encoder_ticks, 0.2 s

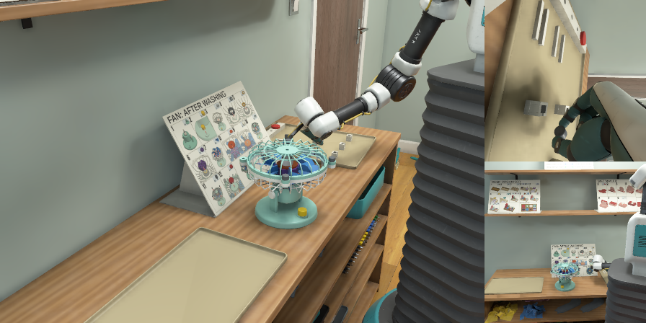R joints -4 24 79 -14 -113 75, 182 -493 46, -65 8 -75, -12 -99 0, 5, tips 15 32 124, 16 60 125, 7 44 67, -10 41 60, -21 40 54. Torso joints 455. Base. Camera 1202 588 627, -50 -77 -41, -83 55 -2
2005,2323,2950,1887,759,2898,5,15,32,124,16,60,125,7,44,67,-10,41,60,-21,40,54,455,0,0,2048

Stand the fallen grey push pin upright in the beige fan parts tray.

1951,2349,3040,1934,778,2973,0,15,37,123,16,56,124,7,44,67,-10,41,60,-21,40,54,455,0,0,2048
